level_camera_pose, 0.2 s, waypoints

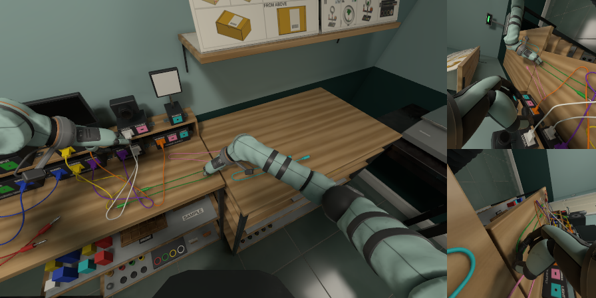R -49 545 365, -20 90 40, -90 0 -43, 0, tips 15 30 90, 17 41 91, 5 36 55. L -292 339 298, -17 90 40, -93 -1 -37, 10, tips 14 -23 90, 15 -56 91, 6 -37 62. Base. Head 0 41. Camera 1365, 0 75 66, 100 0 0
R488636341480590540410500457000t500500500i500500500m500500500 L427585325483590540407499463010t500500500i500500500m500500500 B500500500 E500500

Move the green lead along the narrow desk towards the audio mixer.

R491636343481590540410500457000t501507497i501493496m500500499 L427585325483590540407499463011
